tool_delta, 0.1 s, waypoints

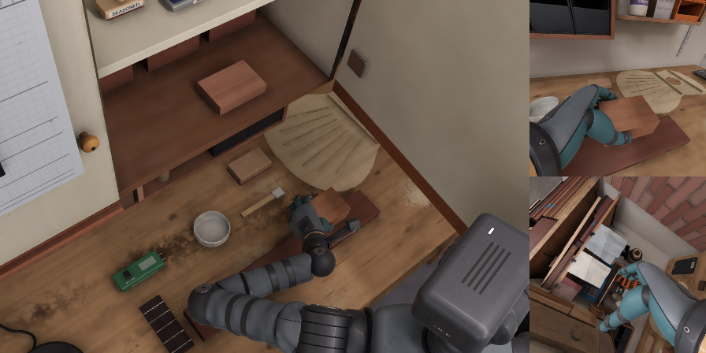R 634 687 596, -90 -14 42, 42 0 91, 96, tips 15 -12 123, 21 106 124, 4 106 125, -13 107 122, -28 104 102. L 283 1206 676, 45 74 50, 63 13 -77, 70, tips 15 -7 126, 21 -93 127, 4 -91 125, -13 -91 122, -28 -91 109. Camera 1317, 10 84 54, 99 -12 0

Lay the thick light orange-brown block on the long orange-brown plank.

R500499500500500500500 L481524520500500500485t502462494i500515501m501513499r500505500l500501501
